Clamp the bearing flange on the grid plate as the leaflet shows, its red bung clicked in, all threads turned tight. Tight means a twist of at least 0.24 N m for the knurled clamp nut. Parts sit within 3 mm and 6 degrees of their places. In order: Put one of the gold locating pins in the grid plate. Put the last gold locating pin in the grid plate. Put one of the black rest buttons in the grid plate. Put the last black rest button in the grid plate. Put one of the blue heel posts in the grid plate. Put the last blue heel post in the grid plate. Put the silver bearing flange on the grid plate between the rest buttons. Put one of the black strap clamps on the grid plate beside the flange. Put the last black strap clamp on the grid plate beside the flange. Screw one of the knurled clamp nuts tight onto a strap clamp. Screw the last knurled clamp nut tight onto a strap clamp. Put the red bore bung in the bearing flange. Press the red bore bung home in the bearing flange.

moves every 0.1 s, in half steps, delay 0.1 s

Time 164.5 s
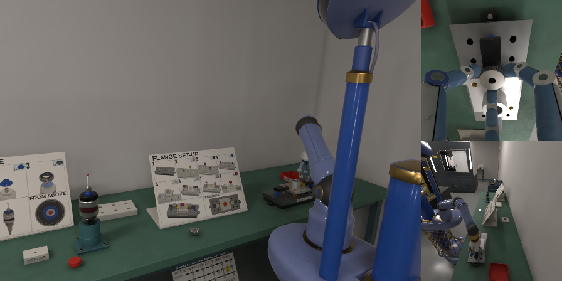C513 R630632636499600499508500400043t500471646i525514646m474516646e602554562

R498498499503408499500
R501500498501398498500
R501500498501398498500
R498500499503398499500
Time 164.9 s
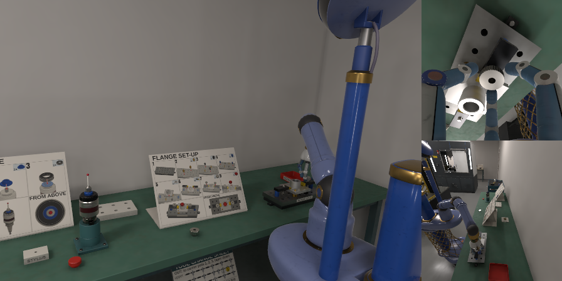C513 R630632636499600500571500429045t500469647i526515647m473515647e605552561

R501498498503398499500
R501498498501398498500
R500500500501398498500
R500500500501398498500
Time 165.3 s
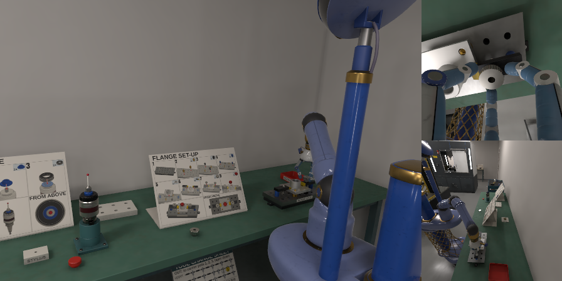C513 R630632636500600500600500500045t500469647i526515647m473515647e608549560

R500498500501398498500
R498498499500398500500
R500500500500398500500
R500500500501400498500
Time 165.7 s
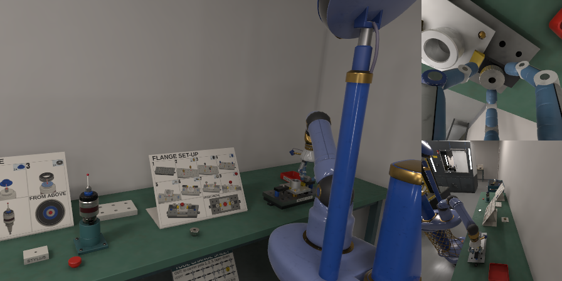C513 R630632636500600500571500571045t500469647i526515647m473515647e612548559

R500500500501398498500
R500500500500398500500
R500498500500398500500
R501498498501398498500
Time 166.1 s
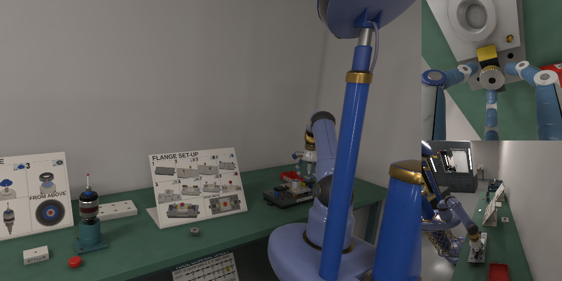C513 R630632636500600500500500600045t500469647i526515647m473515647e616548558

R500500500501398498500
R500500500501398498500
R500500500500398500500
R501498498500400500500
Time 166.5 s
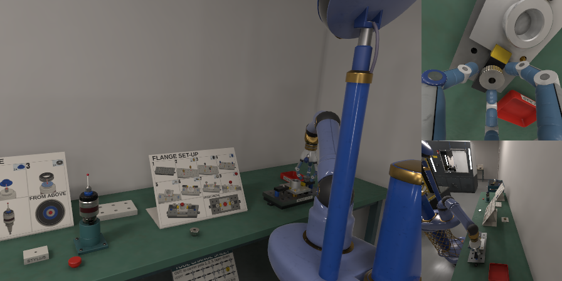C513 R630632636500600501429499570045t500469647i526515647m473515647e620548557

R501500498501398498500
R498500499501396498500
R500498500501400498500
R500500500501400498500
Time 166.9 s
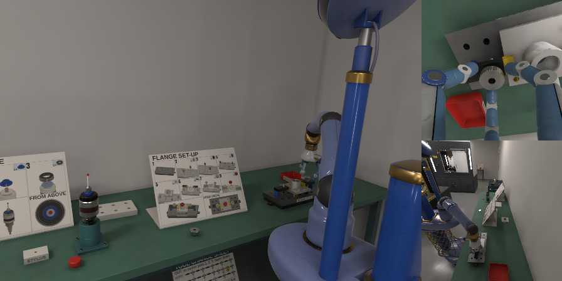C513 R630632636500600500400500500045t500469647i526515647m473515647e624548557

R500500500501400498500
R500500500501416498500
R500500500500440500500
R500500500500468500500
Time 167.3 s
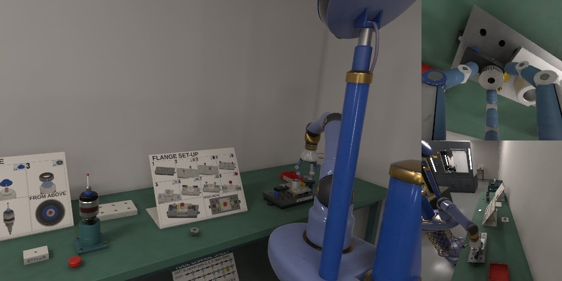C513 R630632636500600500423500437045t500469647i526515647m473515647e627549556

hold
hold
Rt500503500i497498500m503498500
Rt500505500i495497500m505497500
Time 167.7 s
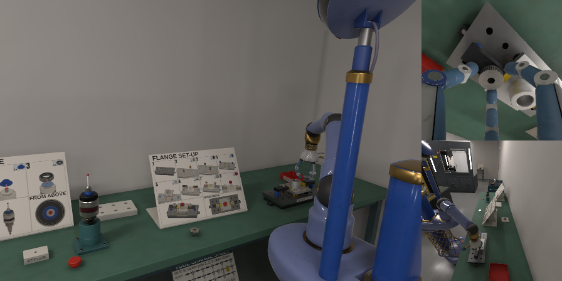C513 R630632636500600500428500430044t500470647i525515647m474515647e627549556

R500498500500502500500t500505500
Rt500505500i495497500m505497500
R500500500500502500500t500505500i495497500m505497500
R500500500500506500500t500501500i498499500m501500500
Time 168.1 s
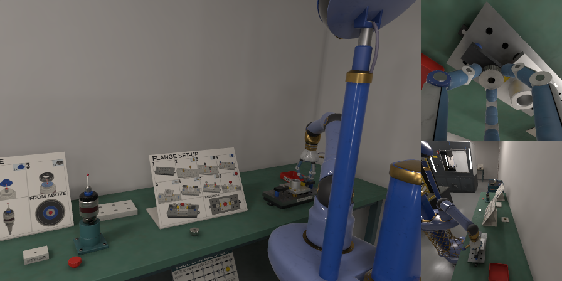C513 R630632636500600500428500431033t500475647i521512647m478512647e627549556

R500502500500524500500t500512495i484491492m516491492
R500502500500546500500t500524487i470483479m530482479
R500502500499572502500t500533480i461478468m539476468
R500500500499592502500t500531481i462480469
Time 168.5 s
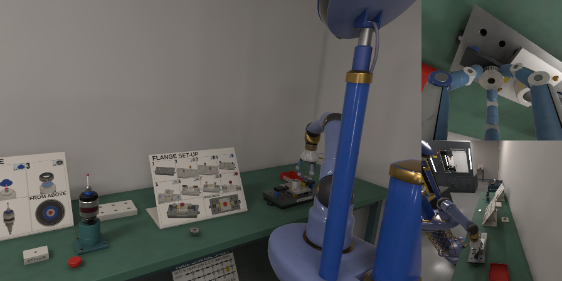C513 R630632636500600500409500459029t500478646i519510646m481513646e626548557

R500500500499602502500m537476470
R500500500500604500500i462482470
R500500500500602500500m536474469
R500500500499602502500
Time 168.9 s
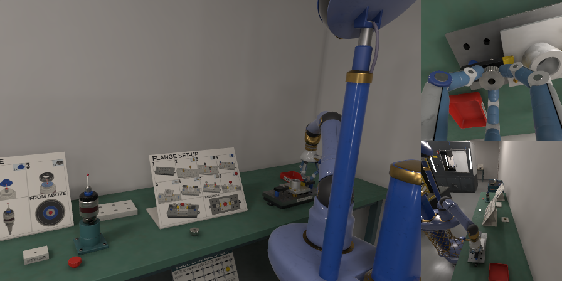C513 R630632635500600501407500536028t500478645i519509646m481514646e621547557

R500500500499602502500
R500500500499604502500
R502500501499604502500
R502500501499602502500t500529483i461482470m535473469
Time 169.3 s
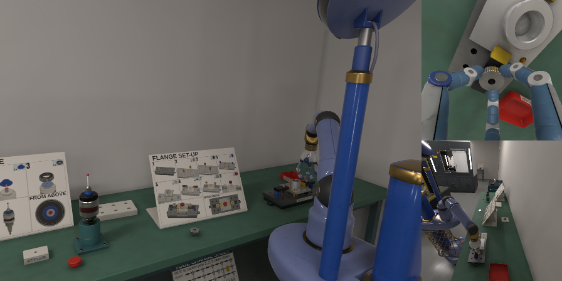C513 R630632636500600501460499592028t500478645i519509646m481514646e617547558

R502500501499602502500
R503500499499604502500
R503500499499604502500
R503500499499604502500
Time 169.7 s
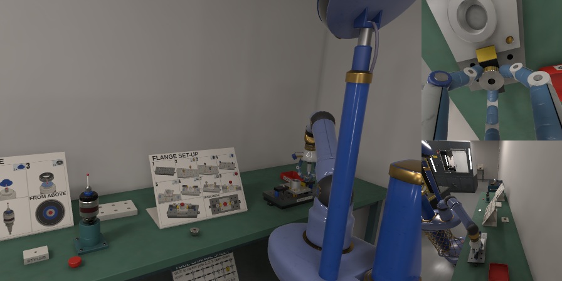C513 R630632636500600501538499593028t500478645i519510646m481513646e613548559

R503500499499602502500i461483471m535473470
R502500497499604502500
R502500497499602502500
R502500497499602502500
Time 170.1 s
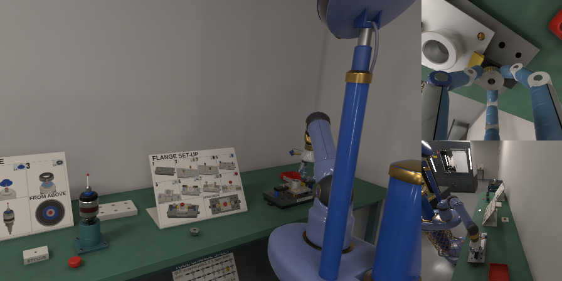C513 R630632636500600501592500539028t500478645i517513646m479510646e609549559

R501500498499604502500i463479470m537477470
R500500496499602502500i466476471m539480470
R500500496499604502500i468475472m541483470
R500500496499604502500
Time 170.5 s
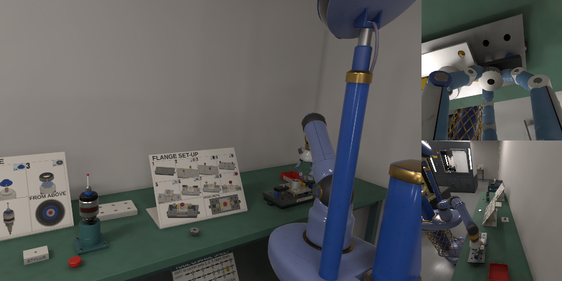C513 R630632636499600501592501461028t500478645i514515645m477506646e606551560

R498500496499602502500i468475472m541483470
R498500496497602501500i468474471m541483469
R498500496497602501500
R497502498500600500500i468474471m541484469
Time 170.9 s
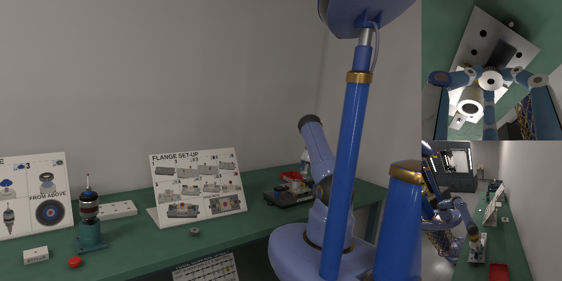C513 R631632636500600500537500407028t500478645i515514645m478508646e602552561

R497502498500582500500
R498500499499562502500
R498500499499534502500
R498500499500510500500i467474470m540483470
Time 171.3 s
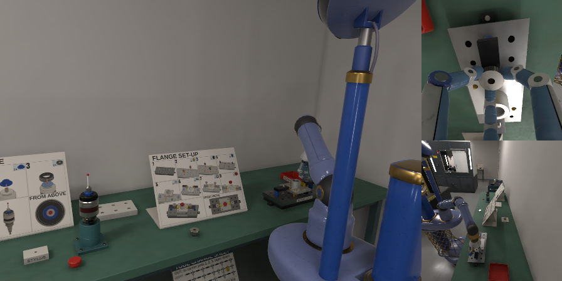C513 R630632636500600501490501400028t500478645i517513646m479509645e600553561

hold
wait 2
Rt500523488i472480480m531485480
R498500499500498500500t500508497i490492495m512495495
Rt500499500i500500501m500500501
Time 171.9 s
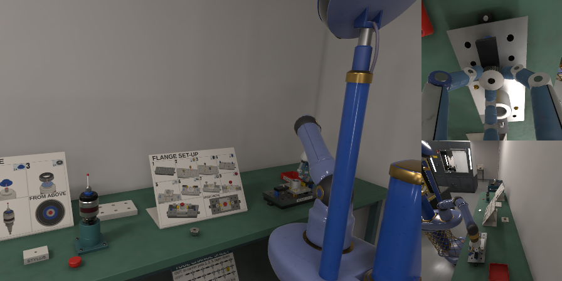C513 R630632636500600501490501401029t500477645i518513646m479509646e600553561

R500502500500498500500t500499500i501500500m499501500
R500502500t500499500i501500500m499501500
R500502500500494500500t500499499i501501499m499501499
R500500500500476500500t500496500i505502500m497503500
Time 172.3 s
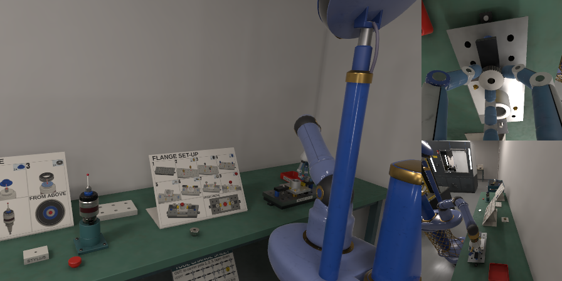C513 R630632636500600501492501400034t500475646i520514646m477510646e600553561

R500500500500454500500t500494500i507502500m496504500
R500498500500428500500t500495501i506501500
R500498500501408498500t500498501i503500500
R502498501501400498500m500501500
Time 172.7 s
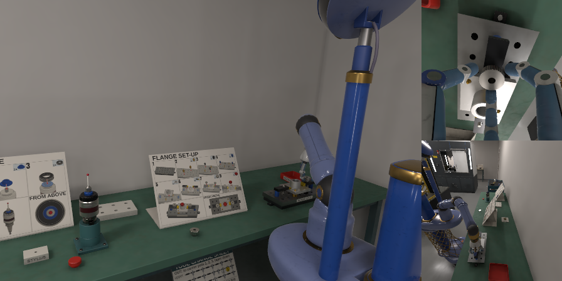C513 R630632636500600500543500410045t500469646i526515646m474514646e602552561

R500498500501398498500
R501498498500396500500
R500498500500398500500m500501500
R502498501503398499500
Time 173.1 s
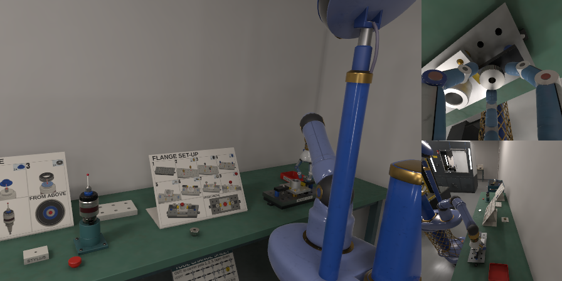C513 R630632636500600500594500467045t500470647i526515646m474515646e606550560

R500498500501398498500
R499498497501396498500
R500500500500398500500
R500500500500398500500
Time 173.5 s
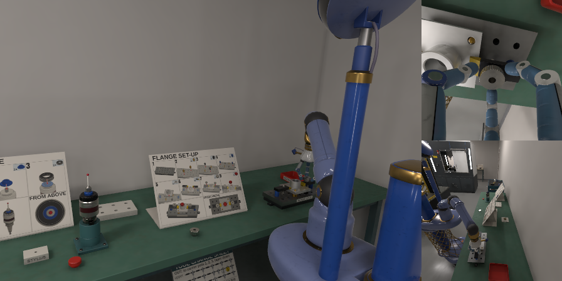C513 R630632636500600501590500544045t500470647i526515646m474515646e610549559

R500500500501396498500
R500498500501396498500
R501500498500398500500
R500500500500398500500
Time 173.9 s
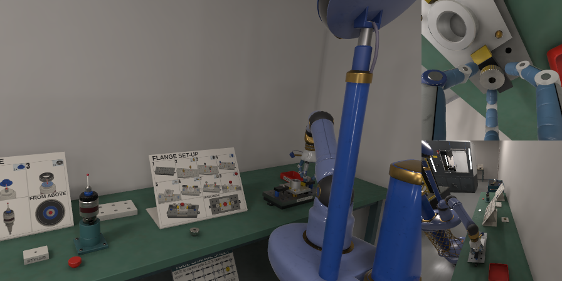C513 R630632636500600501531499595045t500470647i526515646m474515646e614548558

R500498500501398498500
R500498500501398498500
R500500500501398498500
R501500498501396498500
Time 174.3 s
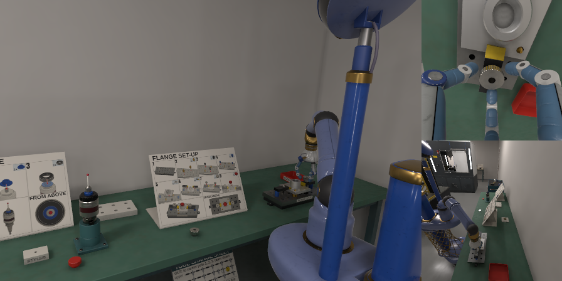C513 R630632636500600501455499589045t500470647i526515646m474515646e618547558

R501498498501396498500
R500498500501398498500
R500500500499398497500
R500500500499398497500
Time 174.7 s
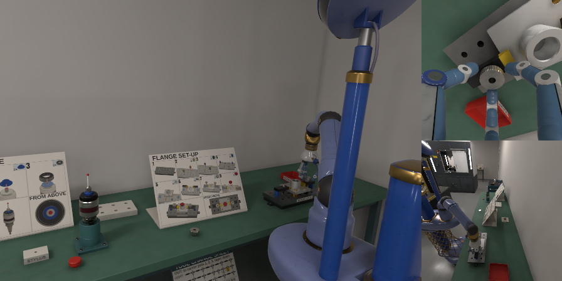C513 R630632636500600501405500531045t500470647i526515646m474515646e622548557

R500500500500396500500
R500500500500398500500
R498500499501402498500
R498500499501418498500
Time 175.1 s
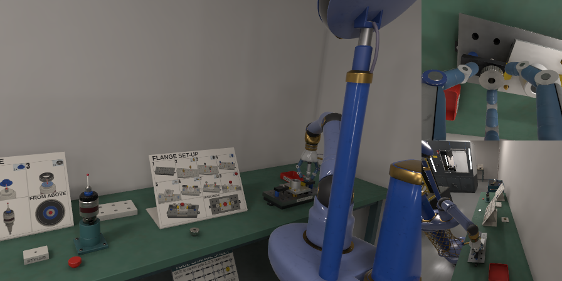C513 R630632636500600500411500454045t500470647i526515646m474515646e626549557

R500498500500440500500
R502500501500466500500
R500500500
hold
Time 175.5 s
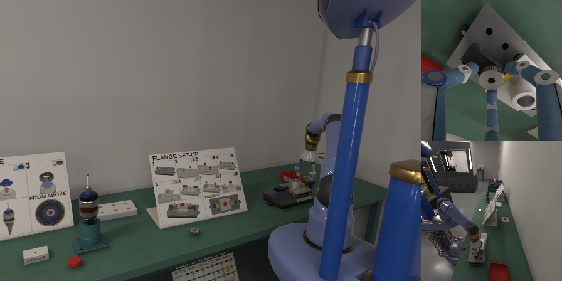C513 R630632636500600500428500430045t500470647i526515646m474515646e627549556

hold
Rt500503500i498499500m501499500
R500500500500502500500t500505500i496498500m503498500
Rt500505500
R500500500500502500500t500505500i496498500m503498500
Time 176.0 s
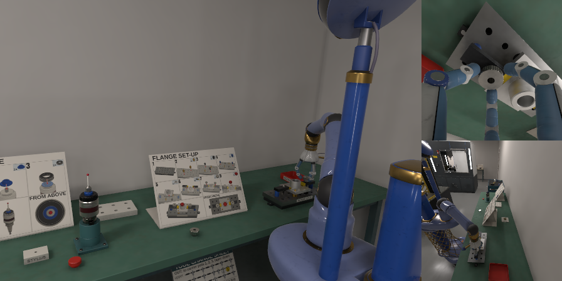C513 R630632636500600500427500431038t500474647i523514646m476514646e627549556

Rt500505500i496498500m503498500
R500498500500506500500t500500499i496498500m503498500
R498500499500524500500t500499499i496498500m503498500
R498502499500546500500t500507497i493496497m507496497
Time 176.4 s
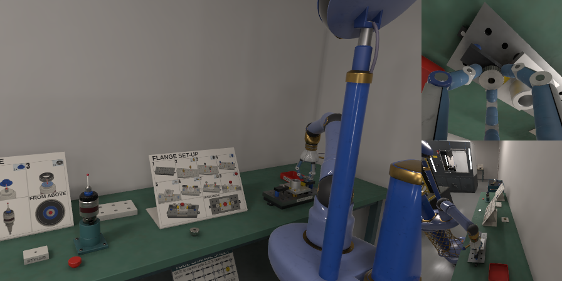C513 R630632636500600500422500438034t500474646i521512647m478513647e627549557

R500502500499572502500t500521491i479488487m521487488
R502500501499592502500t500532483i467481475m533480476
R500500500499600502500t500533481i464479471m536477472
R500498500500602500500m535477472
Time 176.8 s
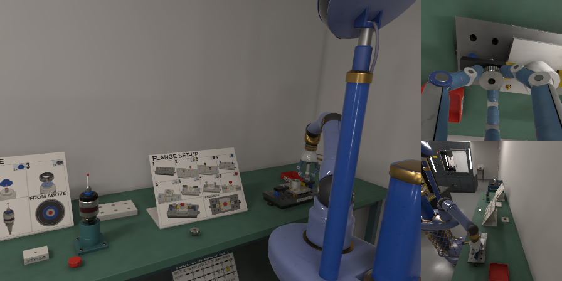C513 R630633636500600500400500498028t500479645i519511645m481513645e624548557

R500498500500604500500m534476472
R500498500499604502500i463480471
R500498500501602503500
R500498500499604502500
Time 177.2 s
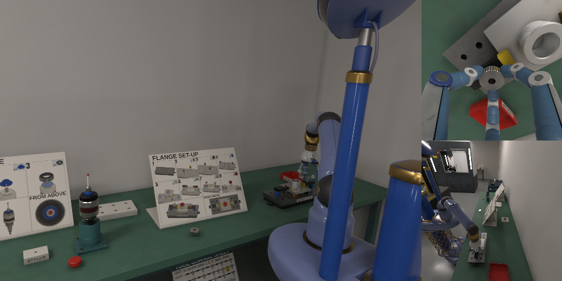C513 R630633636500600501428500570028t500479645i519510645m482513645e619548557

R500498500499604502500
R500498500499604502500
R500500500500602500500m533475473
R500500500500602500500
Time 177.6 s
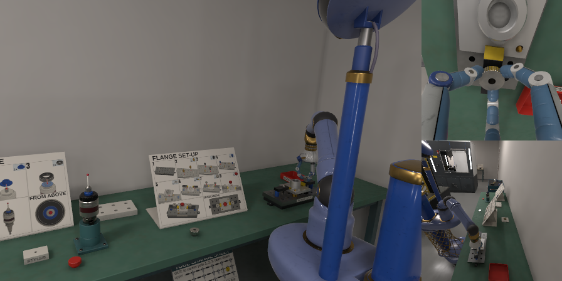C513 R630633636500600500500500600028t500479645i519511645m481513645e615548558

R501498498501602503500
R501500498501602503500
R501500498499604502500
R501500498499604502500
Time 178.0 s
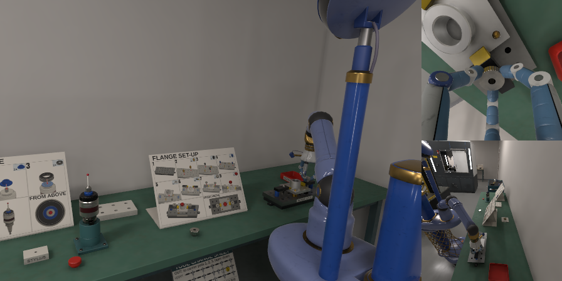C513 R630633636499600500571500570028t500479645i519511645m481513645e611549559

R501500498500602500500
R501500498500602500500t500531482m532474473
R501500498499604502500
R501500498499602502500
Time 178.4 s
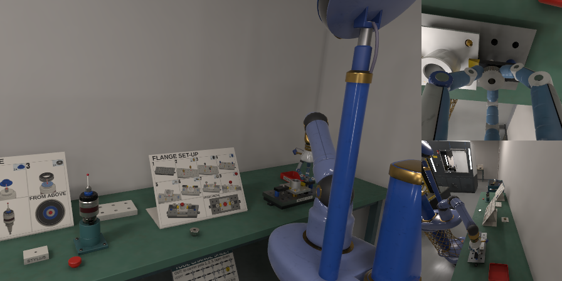C513 R630633636499600500600501499028t500478646i519511645m481512645e607550560

R499500497500604500500
R499500497500604500500
R499500497499604502500
R499500497499602502500
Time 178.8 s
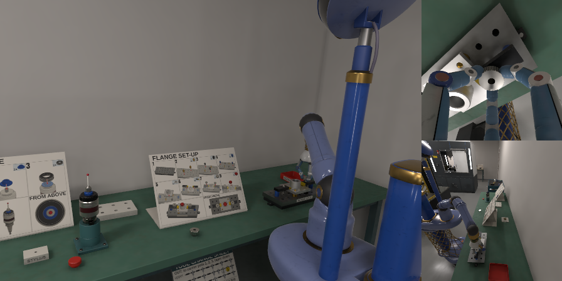C513 R630633636500600501569501428028t500478646i518511645m481512645e604551561

R499500497499602502500
R498500499499600502500
R498500499497582501500
R498500499498562499500
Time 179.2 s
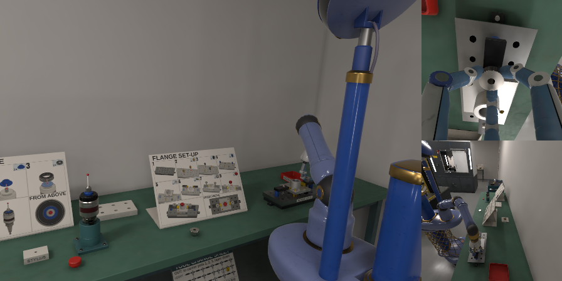C513 R630633636499600500504500400028t500478646i518511645m480512645e601553561

R498500499500534500500
hold
R498500499500502500500
hold
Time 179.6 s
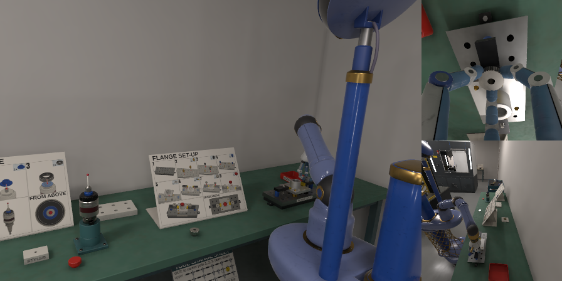C513 R630633636500600501488501401028t500478646i518511645m480512645e600553561

hold
R498500499500498500500t500524487i471484480m527481481
Rt500509496i489494495m510492495
R498500499500498500500t500499500i500500501m500500501
R497500501500496500500t500499500i501501500m499500500
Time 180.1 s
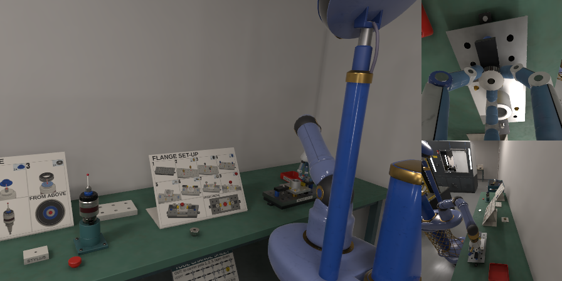C513 R630633636500600501489501401029t500477646i519511646m480512645e600553561

Rt500499500i501501500m499501500
R500502500500494500500t500499499i501501499m498501499
R500502500500478500500t500496500i504502500m496502500
R500500500500456500500t500495500i505503500m495502500
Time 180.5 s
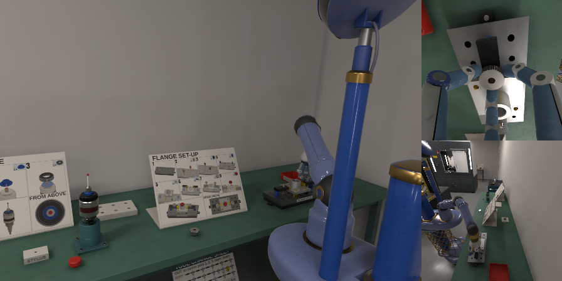C513 R630633636500600501494501400035t500474646i521513646m478513645e600553561

R500498500500428500500i505503501m497501501
R501498498501406498500m498501501
R503498499501398498500i501500500
R500498500501398498500
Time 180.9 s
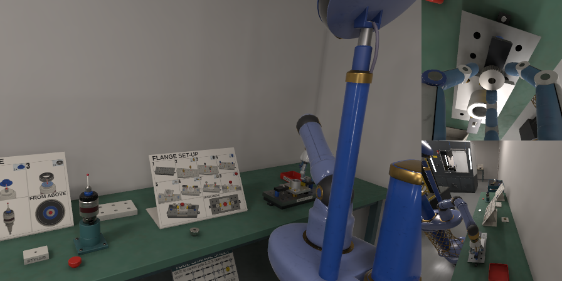C513 R630633636500600501551501414044t500470646i526516647m474515646e603551561

R500498500501398498500
R500498500501396498500
R501498498500398500500
R500498500500398500500
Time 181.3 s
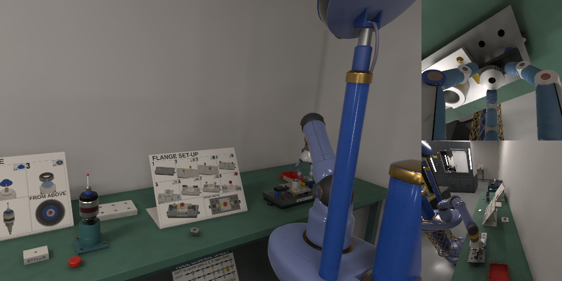C513 R630633636500600501597500476044t500470646i526515646m474515647e607550560

R500498500501396498500
R500500500501396498500
R500500500501398498500
R500500500500398500500
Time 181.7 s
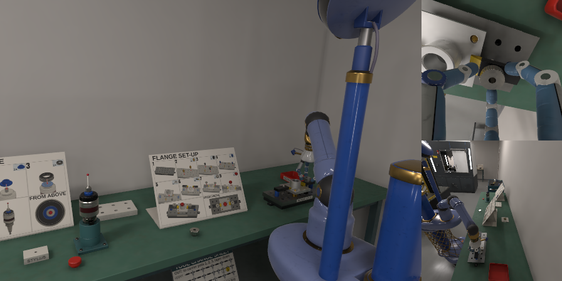C513 R630633636500600501585500553044t500470646i526515646m474515647e611548559

R500498500500398500500
R501500498501398498500
R501500498501398498500
R500498500501396498500
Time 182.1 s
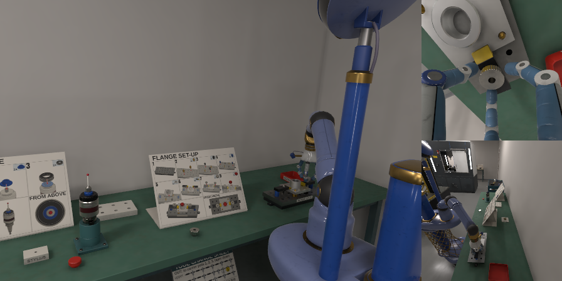C513 R630633635500600501523499597044t500470646i526515646m474515647e615548558

R500498500501398498500
R500500500500398500500
R500500500500398500500
R500500500501398498500
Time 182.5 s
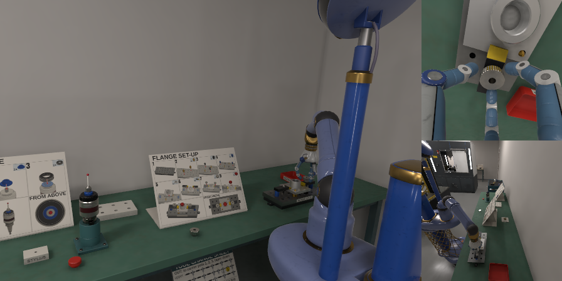C513 R630633636499600501446499584044t500470646i526515646m474515647e619548558

R500498500501396498500
R500498500501396498500
R500500500501398498500
R501500498501398498500
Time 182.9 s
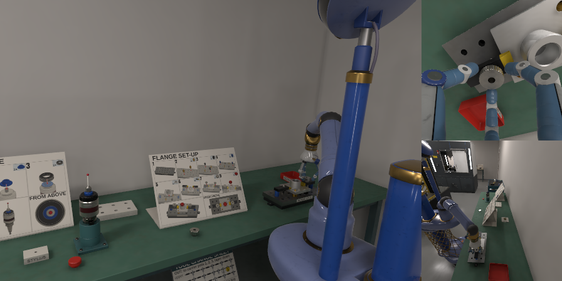C513 R630632636499600501402499521044t500470646i526515646m474515647e623548557

R501500498501398498500
R498500499501402498500
R500500500501418498500
R500500500500438500500
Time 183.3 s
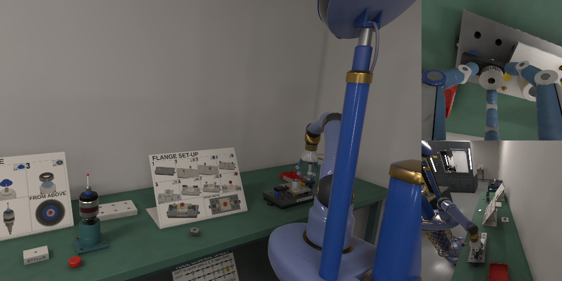C513 R630632636500600501415500448044t500470646i526515646m474515647e627549556

R500500500500466500500
hold
hold
Rt500502500i498499500m502499500
